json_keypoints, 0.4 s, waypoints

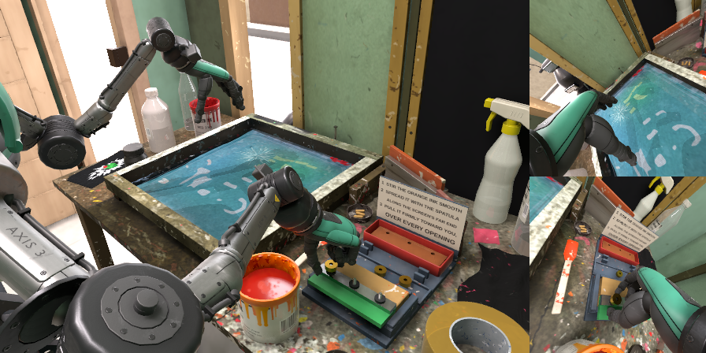R 510 -301 77, -2 0 -100, 97 -23 -2, 16, tips 16 24 124, 15 69 125, 7 43 70, -10 41 62, -21 40 56. L 555 125 234, 0 0 -100, -100 0 0, 96, tips 15 12 123, 21 -106 124, 4 -106 125, -13 -107 122, -28 -104 102. Base. Camera 118 -705 597, 48 72 -51, 81 -58 -7
{"right": {"points": [512.1, -301.6, 197.0, 492.1, -297.1, 77.4, 527.4, -305.4, 76.7], "thumb": [15.8, 24.4, 124.3], "index": [15.2, 68.9, 125.2], "middle": [6.8, 42.5, 70.0], "ring": [-9.9, 40.8, 61.7], "little": [-21.4, 39.8, 55.8]}, "left": {"points": [555.7, 125.0, 354.3, 497.5, 125.0, 234.4, 613.5, 125.0, 234.2], "thumb": [15.0, 12.0, 123.1], "index": [21.1, -105.7, 124.2], "middle": [4.0, -106.2, 125.3], "ring": [-12.6, -106.9, 121.5], "little": [-28.1, -104.4, 102.2]}, "base": [0.0, 0.0, 0.000]}

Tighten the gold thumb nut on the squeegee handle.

{"right": {"points": [510.0, -302.4, 197.8, 492.5, -309.2, 77.8, 525.9, -292.8, 77.8], "thumb": [15.9, 23.7, 124.3], "middle": [6.4, 42.7, 73.2], "ring": [-9.9, 40.6, 64.9], "little": [-21.3, 39.6, 58.9]}, "left": {"points": [555.7, 124.8, 354.1, 497.5, 124.9, 234.2, 613.5, 124.9, 234.1]}, "base": [0.1, 0.0, 0.000]}
